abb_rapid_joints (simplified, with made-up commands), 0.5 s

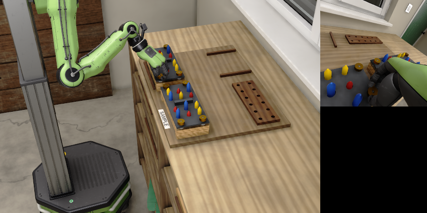R joints -14 33 134 -94 76, 383 -315 92, 16 11 -98, 55 -83 0, 15, tips 12 32 123, 25 60 125, 6 64 124, -10 43 56. Torso joints 834. Base. Camera -39 -1755 1060, 22 77 -60, 95 -30 -4
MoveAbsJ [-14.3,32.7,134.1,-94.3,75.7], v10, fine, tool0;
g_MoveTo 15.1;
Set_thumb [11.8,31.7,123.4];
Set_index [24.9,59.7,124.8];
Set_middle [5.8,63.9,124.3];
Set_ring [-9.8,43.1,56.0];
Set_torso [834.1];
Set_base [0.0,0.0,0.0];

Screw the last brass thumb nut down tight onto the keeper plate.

MoveAbsJ [-14.4,32.9,134.1,-94.2,76.0], v10, fine, tool0;
g_MoveTo 16.0;
Set_thumb [12.2,30.2,123.6];
Set_index [25.0,61.2,125.3];
Set_middle [5.3,65.2,124.6];
Set_ring [-9.8,43.2,56.1];
